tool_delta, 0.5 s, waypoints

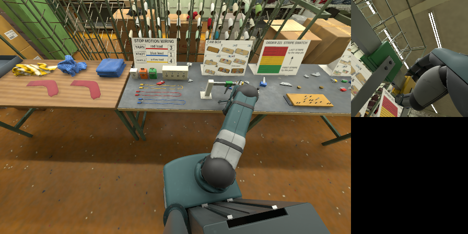R 482 620 717, 45 16 88, 10 -99 13, 34, tips 15 21 124, 21 69 125, 4 71 125. Base. Camera 758, 0 83 55, 100 0 0

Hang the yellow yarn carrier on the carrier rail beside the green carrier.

R532496486500506500485t502526492i500485496m501490497 B500500500
